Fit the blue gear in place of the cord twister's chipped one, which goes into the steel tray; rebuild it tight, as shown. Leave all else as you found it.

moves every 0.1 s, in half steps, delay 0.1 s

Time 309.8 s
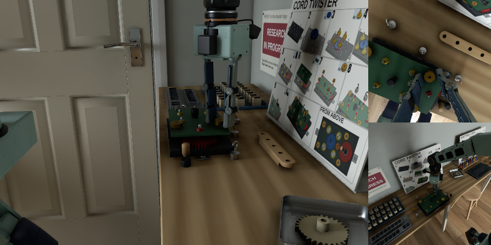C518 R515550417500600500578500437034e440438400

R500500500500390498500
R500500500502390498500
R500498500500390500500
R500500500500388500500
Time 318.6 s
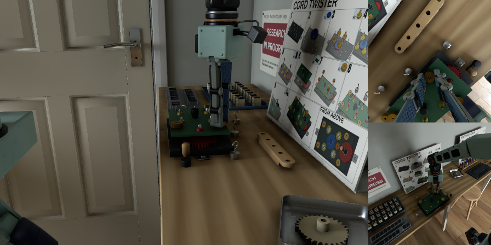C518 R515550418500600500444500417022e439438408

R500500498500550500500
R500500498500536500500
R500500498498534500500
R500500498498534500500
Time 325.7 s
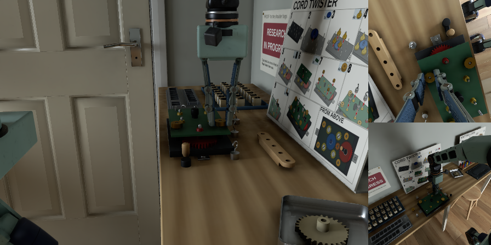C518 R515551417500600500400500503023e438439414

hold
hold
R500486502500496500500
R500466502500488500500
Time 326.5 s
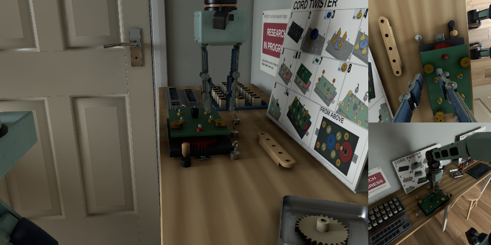C518 R515543422500600500402500479034e435437413

R493500587500432500500
R491502595500426500500
R491500595500426500500
R491500595500428500500
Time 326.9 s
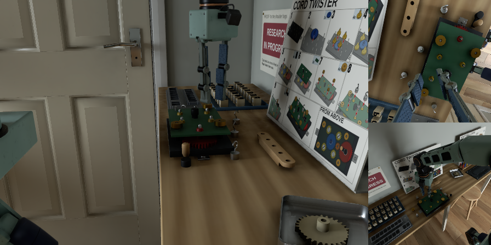C518 R513543441499600500426499433034e436438417

R491502595502426500500
R490502596502426500500
R492502585502434500500
R495506567500444500500
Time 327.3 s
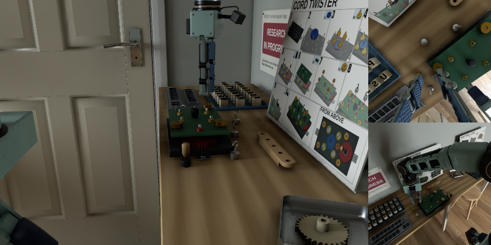C518 R511543462500600499473499404034e439442422

R496518541500454500500
R498528522502462500500
R499524508502476500500
R500512502
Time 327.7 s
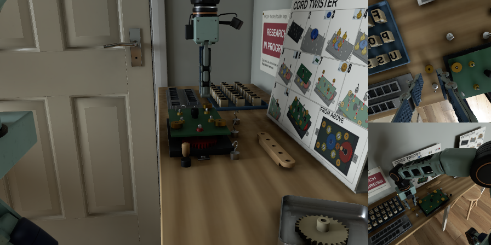C518 R511547470499600499506499400034e442445426

R500502500500498500500
hold
hold
R500510500
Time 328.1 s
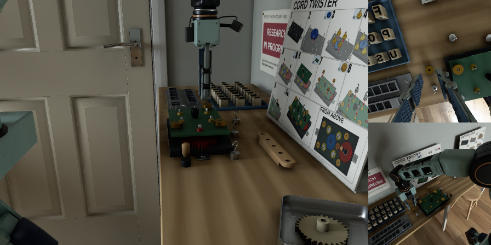C518 R511548470499600499508499400034e443446426

R500528500
R498540500
R498546500
R498540500
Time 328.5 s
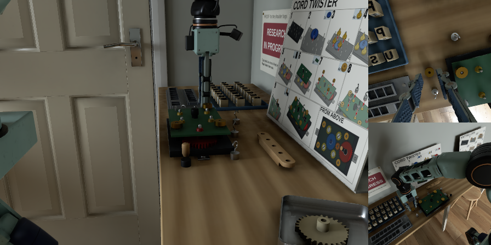C518 R510554470499600499508499400034e444447427

R500532500
R500520500
R500508500502500498466
hold
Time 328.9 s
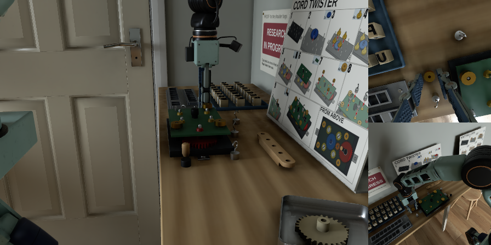C518 R510561470499600499508499400034e446449428

R500500500500500500500
hold
hold
hold
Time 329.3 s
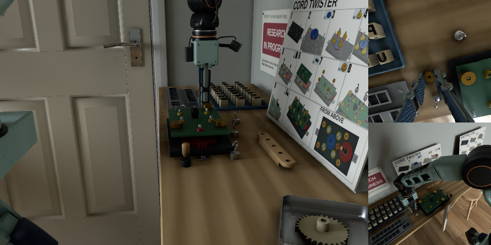C518 R510560470500600500508500400022e446449428

hold
R500486500
R500462500
R500446500500486500500
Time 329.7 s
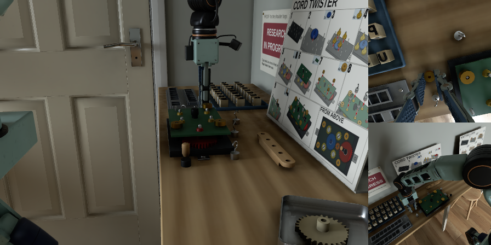C518 R510558470500600500508500400022e445449428

R498444500500464500500
R498452496500440500500
R493464493500418500500
R491474491500406500500
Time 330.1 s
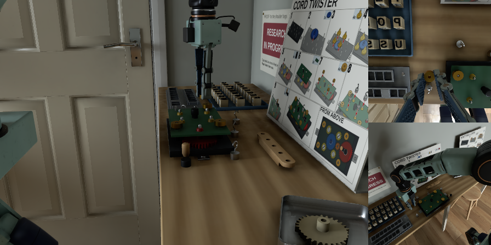C518 R510547470500600500542499409022e443445424

R487480487500404500500
R482486482500402500500
R478490478500402500500
R474496477500402502500
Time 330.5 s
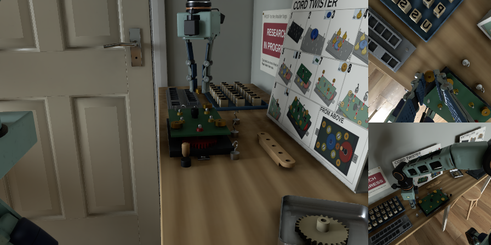C518 R506543467501600500592499461022e441442418

R471498475500404502500
R471500473500402500500
R471500473500404500500
R471500473500404500500
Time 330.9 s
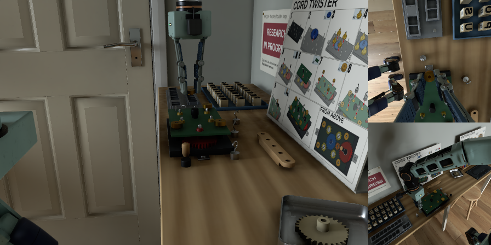C518 R500543461501600500594499534022e438438410

R471500473500402500500
R471500473500402500500
R471500473500402502500
R478506478500404502500
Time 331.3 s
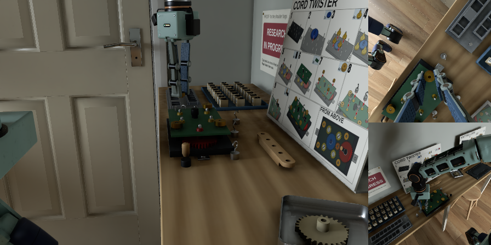C518 R494543455501600500546500589022e434435403

R486516485500408500500
R491518493500432500500
R496508498500470502500
R500500500
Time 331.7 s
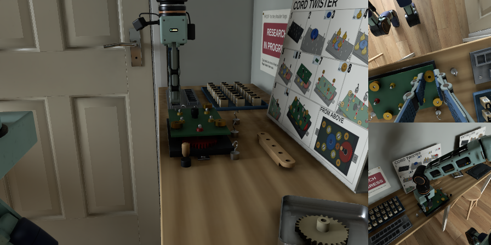C518 R491546452500600500491500600022e434435399

R500500500502500500500
hold
hold
R502500500
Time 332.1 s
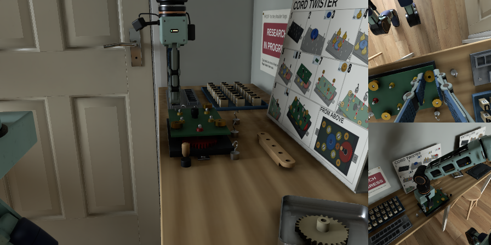C518 R491546452500600501490499600022e434435398

R502508500
R502516500
R502520502
R502520500498506498500
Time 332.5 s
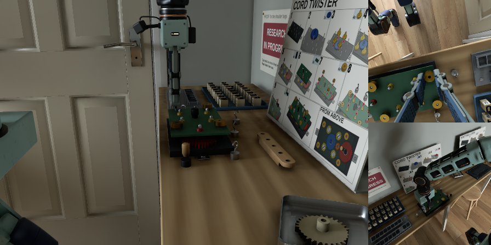C518 R491547452500600501491499600022e435436398

R502522500498548500500
R502520500500592502500
R502518500500612502500
R500516500498616502500
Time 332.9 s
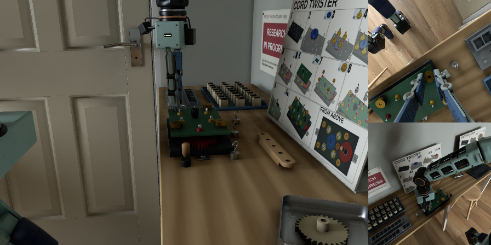C518 R491549452500600500535499594022e434435401

R498504500498618500500
R498502500498618500500
R498502502498616500500
R498502502498616500500
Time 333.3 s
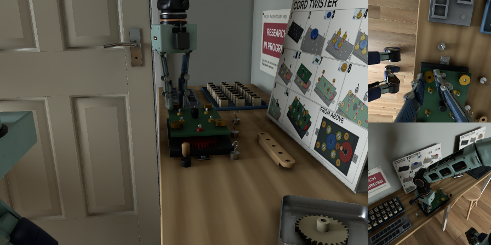C518 R491550452500600500594500533022e432434405

R500502502500614500500
R500502502500614500500
R500502502500616502500
R502502502500618502500
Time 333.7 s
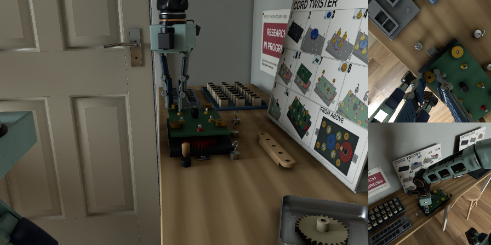C518 R491550452500600500580499440022e429434410

R502502502500614500500
R502502502500614500500
R502502502500614500500
R502502500500616500500
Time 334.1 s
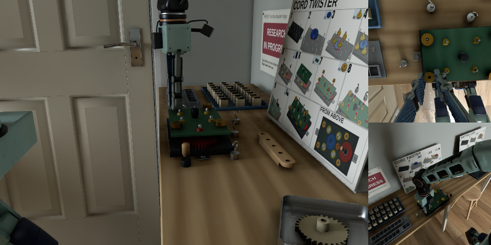C518 R491550452500600500517500401022e428434413

R504502500500614500500
R504502500500616502500
R504502500500618502500
R502502498498616500500
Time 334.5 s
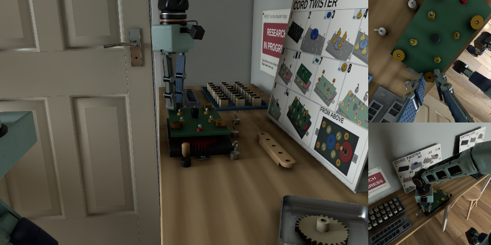C518 R491550452499600500436500423022e426434416

R502502498498616500500
R502502498498616500500
R502502498498614500500
R502502498498614502500
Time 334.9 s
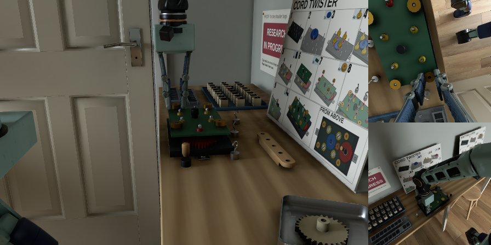C518 R491550452500600501400500500022e424434420

R502502498498616502500
R500502498500606502500
R500502498500566500500
hold
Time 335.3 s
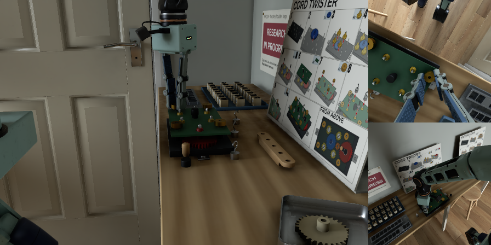C518 R491550452500600501431500572022e422434423

hold
hold
R500502498500500502512
hold
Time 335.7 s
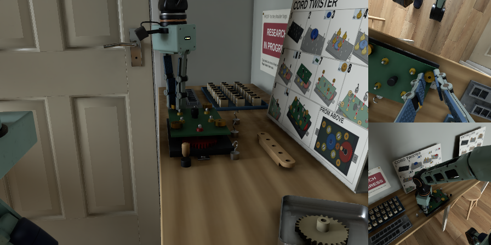C518 R491550452500600501433500575022e422434423

hold
hold
R500498502500474498500
R500498502500430498500
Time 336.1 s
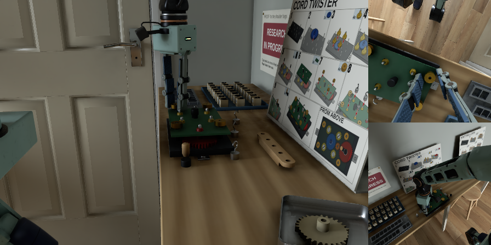C518 R491550452500600501431499573034e422434423

R500500500500400500500
R500500500500390500500
R500500500500388500500
R500500500500390500500
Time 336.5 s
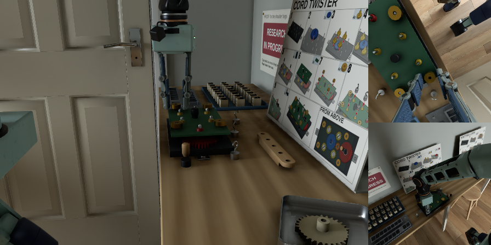C518 R491550452500600500400500508034e424434421

R500500500502388500500
R500500500502390500500
R500498500500388500500
R500500500500388498500
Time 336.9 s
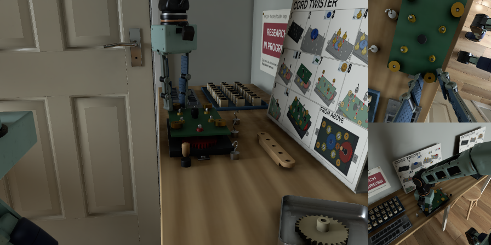C518 R491550452499600500437499423034e426434417

R500500500502390500500
R500500500502388500500
R500500500500390500500
R498500500500390500500
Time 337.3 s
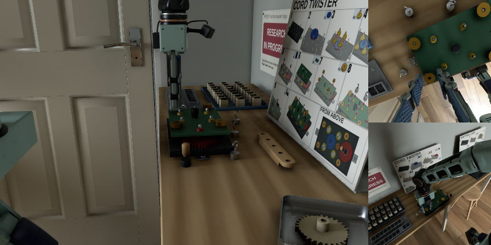C518 R491550452500600500505500400034e427434414

R500500500500390500500
R500500500500388500500
R500500500502388500500
R500500500502388500500
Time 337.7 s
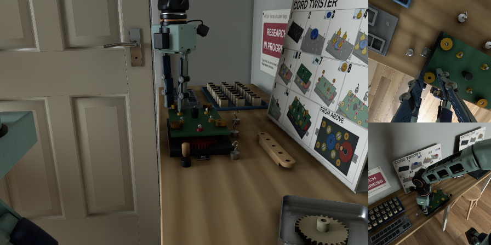C518 R491550452500600499578500438034e429434411

R500500500500388498500
R498500500500392498500
R498500500500388500500
R500500500500388500500
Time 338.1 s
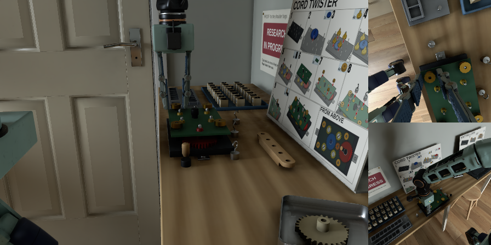C518 R491550452501600500599499517034e431434408

R502500500502390500500
R500500500502390500500
R500500500500390500500
R498500500500390500500
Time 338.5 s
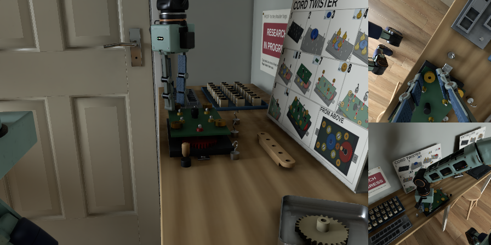C518 R491550452500600500552499585034e433435403

R500500500500416500480
R500500498500460500500
R500500500
hold
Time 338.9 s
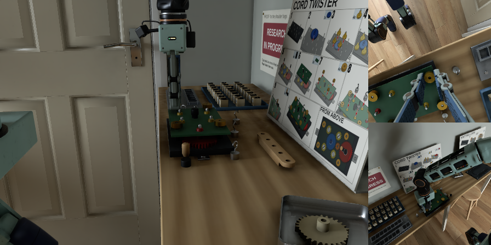C518 R491550452500600500505500600022e436436400

hold
hold
R500500500500526500500
R500500500500570500500
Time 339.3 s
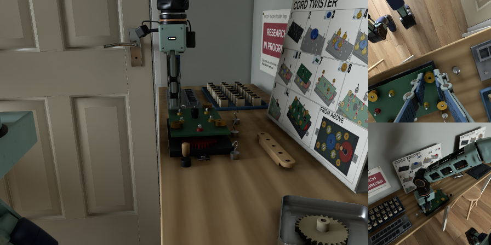C518 R491550452500600500508500600022e436436400

R500500500500600500500
R500500500500610500500
R500500500498612500500
R500500500498610500500
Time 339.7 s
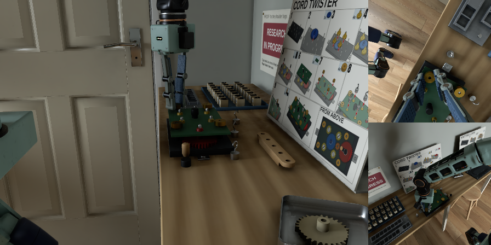C518 R491550452501600500573499568022e433435404

R500500498500612500500
R500500498500614502500
R500500498498612502500
R500500498498612502500
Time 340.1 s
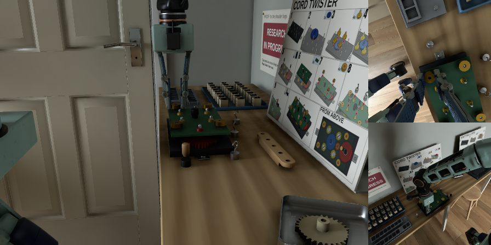C518 R491550452501600500599499490022e430434408

R500500498498612502500
R500500498500612502500
R500500498500610502500
R498500500498610502500
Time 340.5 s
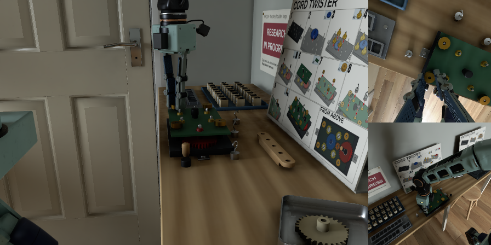C518 R491550452500600500558500418022e429434411

R498500500498610502500
R498500500500610500500
R498500500500610500500
R500500500500610502500
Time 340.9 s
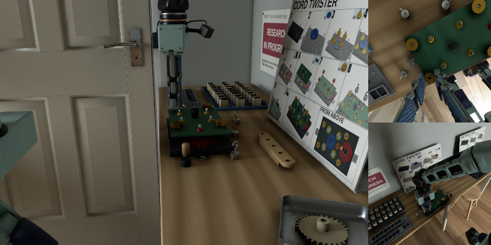C518 R491550452500600500477500403022e427433415

R500500500500610502500
R500500500498610502500
R500500500498610500500
R500500500498610500500
